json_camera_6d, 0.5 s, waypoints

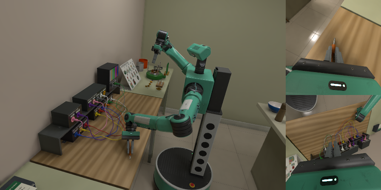R 84 -259 1381, -31 94 11, -22 5 -97, 5. L -78 346 1081, -1 94 -35, -99 -5 -10, 12. Base. Camera 785, 8 -91 -42
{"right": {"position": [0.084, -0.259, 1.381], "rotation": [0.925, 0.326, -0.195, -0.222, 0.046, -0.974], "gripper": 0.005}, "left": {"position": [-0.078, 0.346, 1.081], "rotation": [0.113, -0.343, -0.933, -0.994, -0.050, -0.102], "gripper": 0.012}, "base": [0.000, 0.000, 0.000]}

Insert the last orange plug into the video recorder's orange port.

{"right": {"position": [0.084, -0.259, 1.381], "rotation": [0.925, 0.326, -0.195, -0.222, 0.046, -0.974], "gripper": 0.008}, "left": {"position": [-0.079, 0.283, 1.091], "rotation": [0.034, -0.346, -0.938, -0.996, -0.094, -0.002], "gripper": 0.000}, "base": [0.000, 0.000, 0.000]}
